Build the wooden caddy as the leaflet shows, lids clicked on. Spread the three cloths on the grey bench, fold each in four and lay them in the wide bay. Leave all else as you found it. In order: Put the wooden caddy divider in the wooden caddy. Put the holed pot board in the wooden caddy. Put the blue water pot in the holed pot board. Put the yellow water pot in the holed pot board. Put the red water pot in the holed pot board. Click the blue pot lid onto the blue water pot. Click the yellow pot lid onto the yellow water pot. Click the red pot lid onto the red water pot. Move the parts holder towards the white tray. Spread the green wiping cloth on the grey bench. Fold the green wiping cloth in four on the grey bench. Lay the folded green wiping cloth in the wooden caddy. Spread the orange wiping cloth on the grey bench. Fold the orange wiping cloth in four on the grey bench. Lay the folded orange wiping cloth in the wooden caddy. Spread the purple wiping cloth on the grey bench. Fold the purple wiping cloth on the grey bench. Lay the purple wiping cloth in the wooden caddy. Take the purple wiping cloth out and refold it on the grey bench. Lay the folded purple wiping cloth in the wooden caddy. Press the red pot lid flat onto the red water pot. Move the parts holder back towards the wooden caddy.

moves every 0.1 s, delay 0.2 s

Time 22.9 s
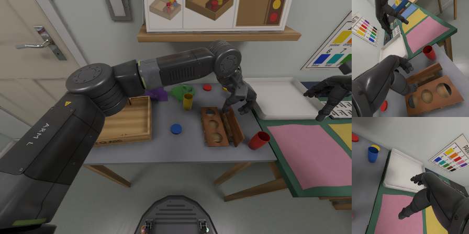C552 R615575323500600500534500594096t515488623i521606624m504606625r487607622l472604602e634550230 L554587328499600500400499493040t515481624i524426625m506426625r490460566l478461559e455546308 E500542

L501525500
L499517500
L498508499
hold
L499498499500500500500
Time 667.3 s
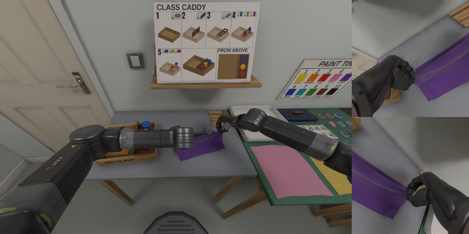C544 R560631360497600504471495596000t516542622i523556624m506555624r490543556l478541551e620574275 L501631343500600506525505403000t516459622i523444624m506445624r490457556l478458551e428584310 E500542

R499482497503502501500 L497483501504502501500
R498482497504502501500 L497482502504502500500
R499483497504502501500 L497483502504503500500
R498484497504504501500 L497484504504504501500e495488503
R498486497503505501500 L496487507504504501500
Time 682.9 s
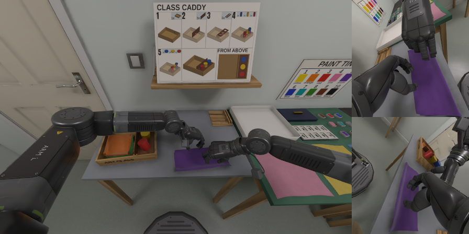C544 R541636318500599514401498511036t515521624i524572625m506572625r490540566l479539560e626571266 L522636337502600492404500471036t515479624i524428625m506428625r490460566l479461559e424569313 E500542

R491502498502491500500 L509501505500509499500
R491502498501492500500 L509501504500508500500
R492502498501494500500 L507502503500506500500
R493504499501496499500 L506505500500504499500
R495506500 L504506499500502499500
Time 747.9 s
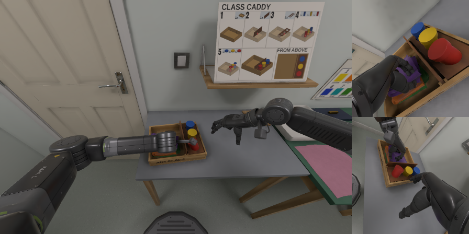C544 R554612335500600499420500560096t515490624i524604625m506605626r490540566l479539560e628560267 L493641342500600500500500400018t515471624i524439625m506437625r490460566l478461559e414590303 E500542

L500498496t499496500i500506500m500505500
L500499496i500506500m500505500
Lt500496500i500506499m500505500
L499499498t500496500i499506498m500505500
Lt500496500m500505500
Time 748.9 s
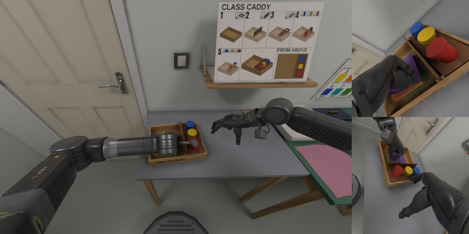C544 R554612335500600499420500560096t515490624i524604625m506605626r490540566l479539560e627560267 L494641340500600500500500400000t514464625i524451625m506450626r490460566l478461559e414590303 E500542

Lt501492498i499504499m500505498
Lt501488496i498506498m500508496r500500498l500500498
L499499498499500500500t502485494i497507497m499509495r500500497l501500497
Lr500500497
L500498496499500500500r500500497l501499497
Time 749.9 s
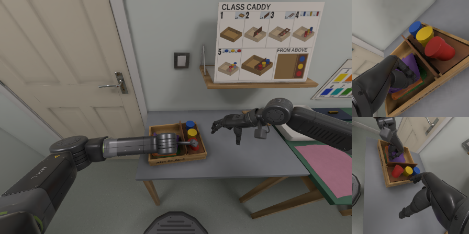C544 R554612335500600499420500560096t515490624i524604625m506605626r490540566l479539560e627560267 L494641338500600497499497400000t514463625i524454624m506451627r490460560l479460554e414590303 E500542

L499498495498501500500l500499498
L500499496498501500500
Lr499499499l500499499
hold
L499499499r500498499
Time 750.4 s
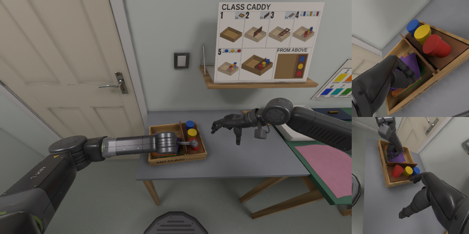C544 R554612335500600499420500560096t515490624i524604625m506605626r490540566l479539560e628560267 L494640335500600493498493400000t514463625i524454624m506451627r490459557l478459551e414590303 E500542

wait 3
L499499500501499500500
L499499502501497500500
L499499503502496500500e503498502
L499499503502496500500
L499500503502496500500
L499500503502496500500
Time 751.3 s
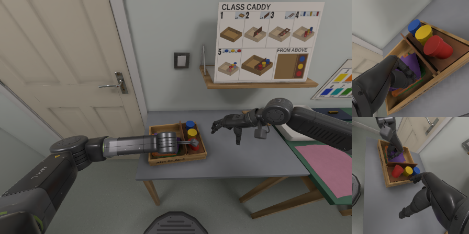C544 R554612335500600499420500560096t515490624i524604625m506605626r490540566l479539560e628560267 L494640336500600494501494400000t514463625i524454624m506451627r490457556l478458551e415590303 E500542

L499500503502496500500
L499499503502496500500
L500499503502496500500
L500499503502495500500
L499500503502495500500
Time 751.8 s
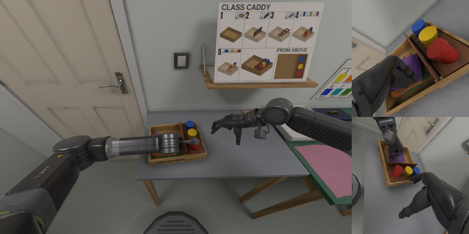C544 R554612335500600499420500560096t515490624i524604625m506605626r490540566l479539560e627560267 L494641339500600497508497400000t514463625i524454624m506451627r490457556l478458551e416590304 E500542

L499500502501496500500
L499500501501498500500
L499499500501499500500
L499499500
hold
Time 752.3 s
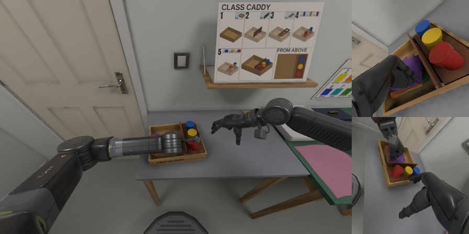C544 R554612335500600499420500560096t515490624i524604625m506605626r490540566l479539560e627560267 L494641340500600500515500401000t514463625i524454624m506451627r490457556l478458551e418591304 E500542

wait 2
L500499498t502487496i499502499m500505497r499500501l500500501
L500500496t501497498i501491502m500496498r499500503l501501504
L500500495t501506499i501485502m500486499r500502507l501502507
L500499495t501509499i500487500m500485499r500502508l500501504
L500498495t500510500i500486500
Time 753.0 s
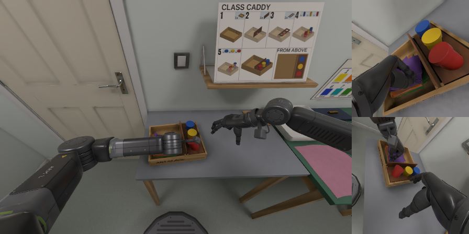C544 R554612335500600499420500560096t515490624i524604625m506605626r490540566l479539560e627560267 L494641340500600500515500401000t514462625i524450626m507448625r490457558l479459553e419592304 E500542

L499498494t500505500i500492499r500501503l500500502
L499497495i500496500l500500502
L499496497
L500492498l501501501
L500488499500500499500
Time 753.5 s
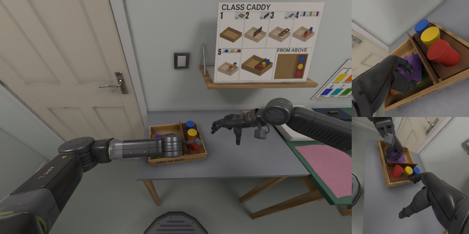C544 R554612335500600499420500560096t515490624i524604625m506605626r490540566l479539560e627560267 L494641338500600500516500401022t515472624i524435625m507435625r490460566l478460558e419592303 E500542

L499485502500500497500
L499483506501500495500e492491502
L501483514501501492500
L503484523501502489500
L505487531501501489500
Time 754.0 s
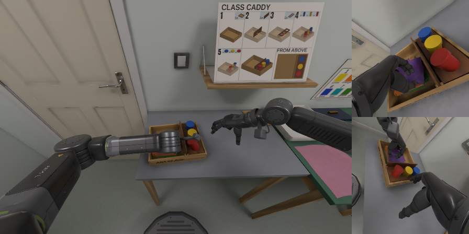C544 R554612336500600499420500560096t515490624i524604625m506605626r490540566l479539560e627560267 L495634339505600501515500401022t515472624i524435626m507435625r490460566l479461559e417590304 E500542

L506490534502501490500
L506494530502501491500
L505497523501501493500
L503498512
L500499503501500499500
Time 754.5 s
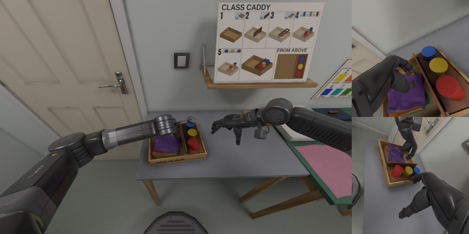C544 R554612335500600499420500560096t515490624i524604625m506605626r490540566l479539560e627560267 L499629355522597502513500401022t515472624i524435626m507435625r490460566l479461559e415588304 E500542

L499499499
hold
hold
Lt500504501i500494501m499503498
Lt500516502i498481502m498515486
Lt500530501i494469501m499523467
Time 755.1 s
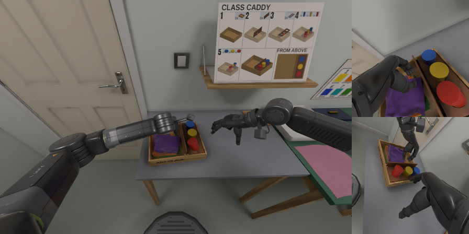C544 R554612335500600499420500560096t515490624i524604625m506605626r490540566l479539560e628560267 L499629357524597503513500401022t515472624i524434626m507435625r490460566l479461559e415588304 E500542

Lt500532498i495471498m501517461
Lt500524496i494481495m501506470
hold
Lm500500495
Lm500499496
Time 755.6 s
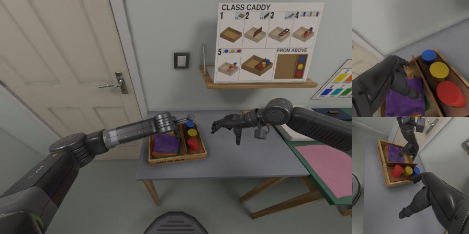C544 R554612335500600499420500560096t515490624i524604625m506605626r490540566l479539560e627560267 L499629357524597503513500401066t515509624i517399625m506458580r490460566l479461559e415588304 E500542

hold
hold
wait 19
Lt500498501i499500500
Lt500488502i499505500
Lt500483501i499510500
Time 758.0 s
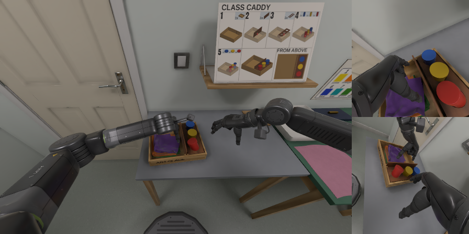C544 R554612335500600499420500560096t515490624i524604625m506605626r490540566l479539560e627560267 L499629357524597503513500401069t515512623i516399625m506457575r490460566l479461559e415588304 E500542

Li500511500
Lt500490500i500510500
Lt500489500i500511500
Lt500486500i500511500
Lt500489500i500511500
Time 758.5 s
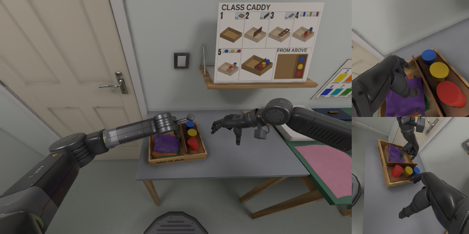C544 R554612335500600499420500560096t515490624i524604625m506605626r490540566l479539560e627560267 L499629357524597503513500401042t515493624i515414626m506457575r490460566l479461559e415588304 E500542

Lt500491500i500512500
Lt500492500i500511500
Lt500492500i500507500
Lt500499500i500505499
Lt501495499i501509498m500500498r500499498l500500499
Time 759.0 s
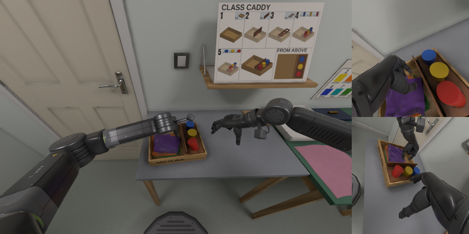C544 R554612335500600499420500560096t515490624i524604625m506605626r490540566l479539560e627560267 L499629357524597503513500401017t515476624i515432626m506457574r490460566l479461559e415588304 E500542

Lt500500499i500502500m500499500r500499500l500500501
Lt500495499i500504499m500500499r500500499l501500500
L499500499t500500501i500496501m500500501r500500501l500500501
L500501499t500500501e500497501
L500502499i499497501
L500501499i499499500
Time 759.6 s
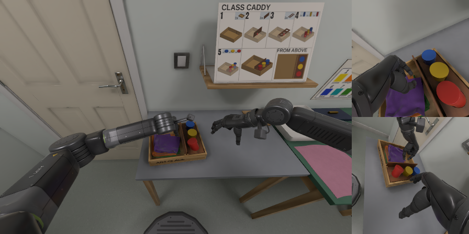C544 R554612335500600499420500560096t515490624i524604625m506605626r490540566l479539560e627560267 L499629357524597503513500401009t515471624i516438625m506457573r490460565l479461559e415588304 E500542

L500503498
L500503499
L500504499
L500503499
L500504498
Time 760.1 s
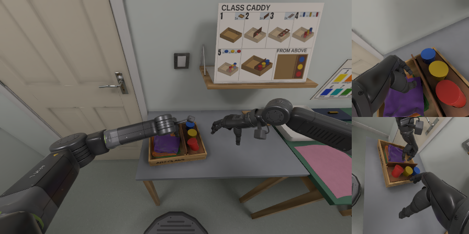C544 R554612336500600499420500560096t515490624i524604625m506605626r490540566l479539560e627560267 L500631357524597503513500401011t515472625i515435625m506457574r490459566l478461560e416589304 E500542

L500504499
L500505499499501500500
L500505499498502500500
L500505499498502500500
L500505499498503500500
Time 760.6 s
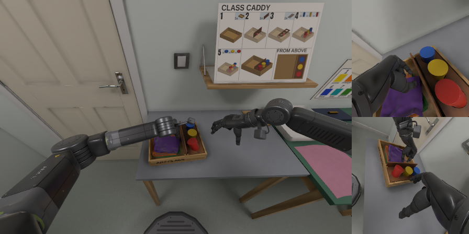C544 R554612336500600499420500560096t515490624i524604625m506605626r490540566l479539560e627560267 L500634357524597502512500401011t515472625i515435625m506457574r490459566l478461560e416590304 E500542

L500505499498503501500
L499505499498503501500
L500504499498504500500
L500504500497504500500
L500504500497503501500
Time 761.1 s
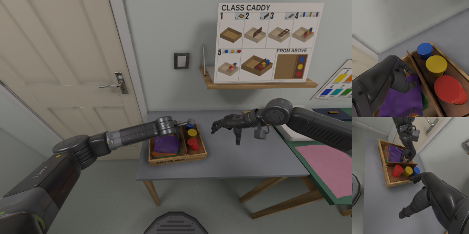C544 R554612336500600499420500560096t515490624i524604625m506605626r490540566l479539560e627560267 L501637356523597497507496400011t515472625i515435625m506457574r490459566l478461560e417590304 E500542

L500503500498503501500
L500503499498504500500
L500503499498503500500
L499502500498502501500
L500501499498502500500
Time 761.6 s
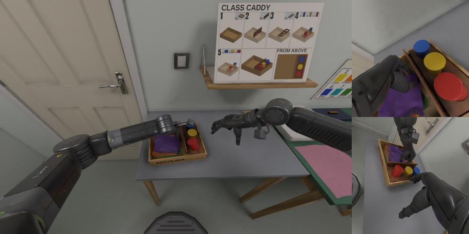C544 R554612335500600499420500560096t515490624i524604625m506605626r490540566l479539560e627560267 L501640356522597491501491400011t515472625i515435625m506457574r490459566l478461560e417590304 E500542

L500500499499502500500
L499500499499502500500
hold
L499499500
hold
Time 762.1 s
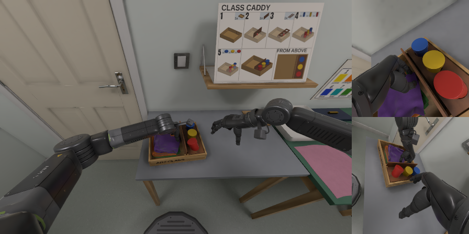C544 R554612335500600499420500560096t515490624i524604625m506605626r490540566l479539560e627560267 L501641356521597488497488401011t515472625i515435625m506457574r490459566l478461560e418590304 E500542

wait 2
L500500499
L500503499
L500505499
L500505499
L501504499
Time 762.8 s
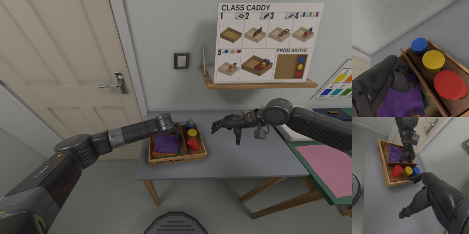C544 R554612335500600499420500560096t515490624i524604625m506605626r490540566l479539560e627560267 L501642356521597487497488401011t515472625i515435625m506457574r490459566l478461560e418590304 E500542

L501504499
L500504499
L499503499
L499502499
L499502499
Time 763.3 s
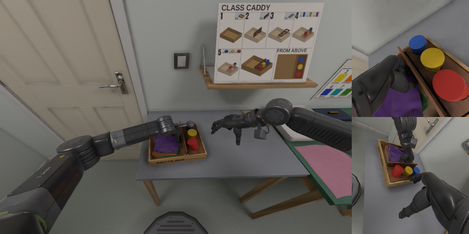C544 R554612335500600499420500560096t515490624i524604625m506605626r490540566l479539560e627560267 L502644356520597487497488401011t515472625i515435625m506457574r490459566l478461560e419591304 E500542

hold
L499501500
hold
L499501499
hold
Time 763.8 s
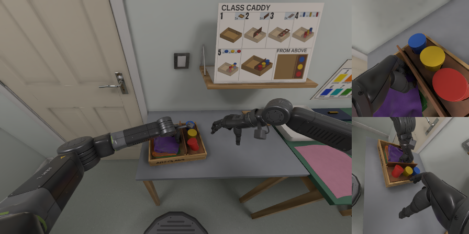C544 R554612335500600499420500560096t515490624i524604625m506605626r490540566l479539560e627560267 L502646356521597487497488401011t515472625i515435625m506457574r490459566l478461560e419592304 E500542

L499501499
L499501499
L500502499
Li500499500
L499499499
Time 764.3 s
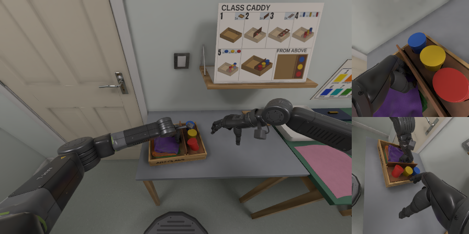C544 R554612336500600499420500560096t515490624i524604625m506605626r490540566l479539560e627560267 L502647357521597488497488401011t515472625i515435625m506457574r490459566l478461560e419592303 E500542

Lt500499500i500498500
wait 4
Li499499501
hold
L499500499t500500499
L499501499
Lt500501500
hold
Li500498500
hold
hold
hold
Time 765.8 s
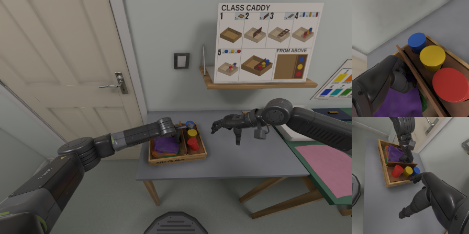C544 R554612336500600499420500560096t515490624i524604625m506605626r490540566l479539560e627560267 L502647357521597488497488401011t515472624i515435625m506457574r490459566l478461560e419592303 E500542

L500500498499500500500t500496500i500503500
L500501498498500500500t500495500i500504500
L500501497496501500500t500495500i500505500
L499500496495501500500t500496500i500505500
L499500496495501500500t500496500i501504500
L499501497495501500500t500496500i501505500
L499500497494501500500t499495500i500504500
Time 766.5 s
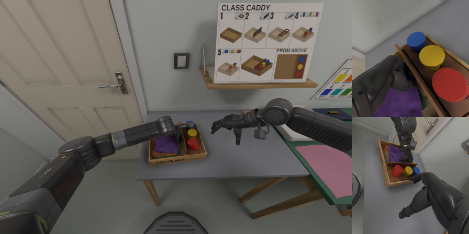C544 R554612336500600499420500560096t515490624i524604625m506605626r490540566l479539560e627560267 L502647356520596483496484401003t515467624i516441625m506457574r490459566l478461560e420592304 E500542

L499500497494501500500t500495500i500504500
L499500497494501500500t500495500i500504500
Lt500495500i501504500
L500500498t500494500i501505499
Lt500493499i501505498
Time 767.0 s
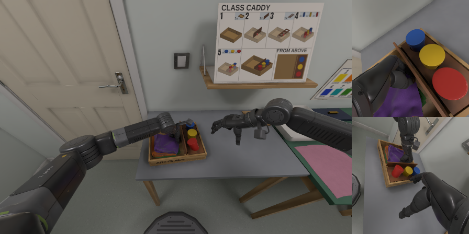C544 R554612336500600499420500560096t515490624i524604625m506605626r490540566l479539560e627560267 L502647354520594473494474404000t515461625i516447626m506457574r490459566l478461560e421591305 E500542

Lt500493499i500502499
L499500499t501493497i501506498m500500499r500500499l501500499
L499501499t502488495i502511496m500500497r500500497l501500497
Lt502485494i502515495
Lm500500497r500500497l501500497
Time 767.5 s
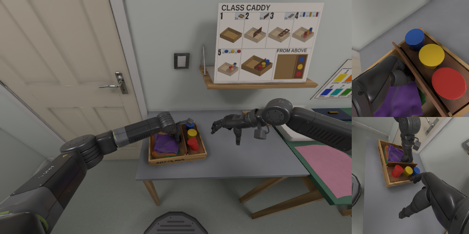C544 R554612336500600499420500560096t515490624i524604625m506605626r490540566l479539560e627560267 L502647354520594472494473404000t514458626i517449625m506457574r490459566l479461559e421591305 E500542

Lm500500497r500500497
Lt503483494i503514494m500500497l500500498
L499498499m500500497r500500497l500500498
L498496499m500500497l500500498
L498494499t503481494m500500497r500499497l500499498
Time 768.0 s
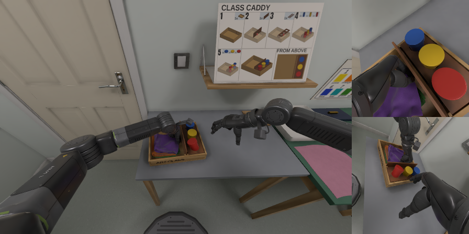C544 R554612336500600499420500560096t515490624i524604625m506605626r490540566l479539560e627560267 L502647354520594472494473404000t513460625i517451625m506457569r490460561l479461555e421591305 E500542

L497492499m500500497l500499498
L497491499501500500500r500499498
L497491499503499500500m500499498r500499498l500499499
L497492499504498500500l500499499
L496492500504497500500m500499499r499499499l500499499
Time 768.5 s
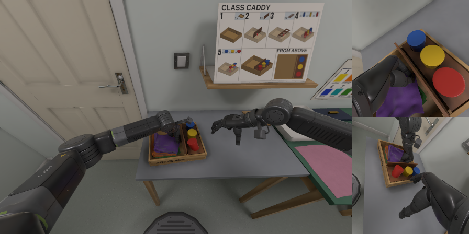C544 R554612335500600499420500560096t515490624i524604625m506605626r490540566l479539560e627560267 L501645354520594472494473404000t512461626i517453624m506456564r490459558l479460552e420590305 E500542

L496493500503498500500r499498499
L496494500503498500500
L497496500503498500500r500499500
L497497500503498500500t503496499i499496501m500501504r500502504l501501503
L498498500502499500500m500501507r500502506l501502505
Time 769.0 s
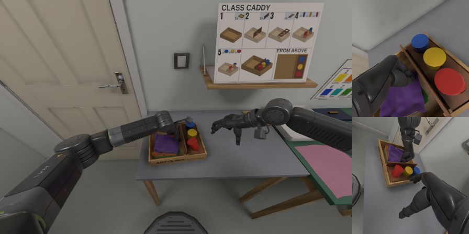C544 R554612335500600499420500560096t515490624i524604625m506605626r490540566l479539560e627560267 L500642354520596479498479402000t512461626i517453624m506455563r490457556l478458551e418590304 E500542

Lt502497499m500501508r500502507l501502506
Lt502494498i501504499
L499499499i501506498m500500501r500500501l500500501
Lt502494498m500500498r500500498l500499499
Lt502495498i501505498
